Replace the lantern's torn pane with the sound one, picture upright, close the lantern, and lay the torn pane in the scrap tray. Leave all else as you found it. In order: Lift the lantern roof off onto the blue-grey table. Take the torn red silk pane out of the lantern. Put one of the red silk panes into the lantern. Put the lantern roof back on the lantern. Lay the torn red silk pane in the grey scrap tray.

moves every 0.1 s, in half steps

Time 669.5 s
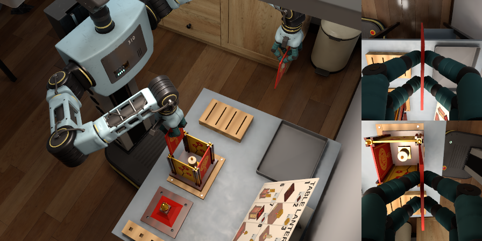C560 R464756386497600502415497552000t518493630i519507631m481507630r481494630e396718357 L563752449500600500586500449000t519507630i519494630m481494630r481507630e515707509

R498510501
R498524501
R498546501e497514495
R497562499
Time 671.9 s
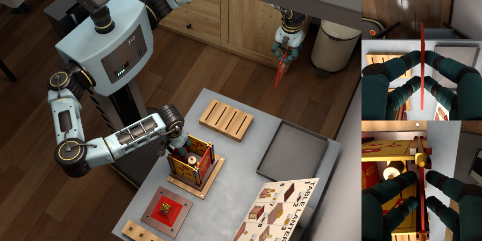C560 R464791386497600502415496552015t518484630i519515631m481515631r481485631e396731354 L563752449500600500586500449000t519507630i519494630m481494630r481507630e515707509

Rt500492500i500509500m500508500r500491500
Rt500498501
Ri500501500
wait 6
R498500504
hold
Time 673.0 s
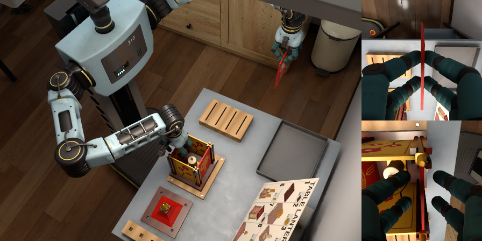C560 R464791386497600502415496552026t518479631i519521631m481521631r481479631e396731354 L563752449500600500586500449000t519507630i519494630m481494630r481507630e515707509

hold
hold
hold
R497486499t500495500i500505500m500505500r500495500
R497468499
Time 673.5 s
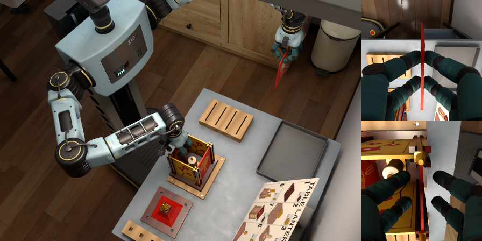C560 R464791387497600502415496552027t518479631i519522631m481521631r481478631e396731354 L563752449500600500586500449000t519507630i519494630m481494630r481507630e515707509

R497438499
R496414498t500495500i500505500m500505500r500495500
R492404486500504500500t500495500i500505500m500506500r500495500
R483410471500510500500
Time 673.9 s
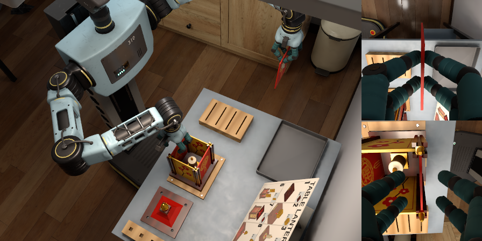C560 R464780386497600502415497552039t518472631i519528631m481527631r481472631e395727355 L563752449500600500586500449000t519507630i519494630m481494630r481507630e515707509

R469436439500522500500i500503500e454476492
R454460411499530498500e433488489
R443482387497538499500e418496488
R436492375497542499500
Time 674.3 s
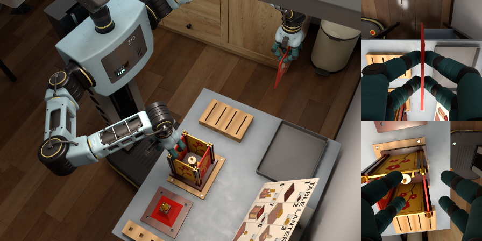C560 R458772374498600502423497563044t518470631i519530631m481530631r481470631e385725353 L563752449500600500586500449000t519507630i519494630m481494630r481507630e515707509

R435498371497544499500
R435502371497544499500
R438512374496546500500
R440526382497548502500
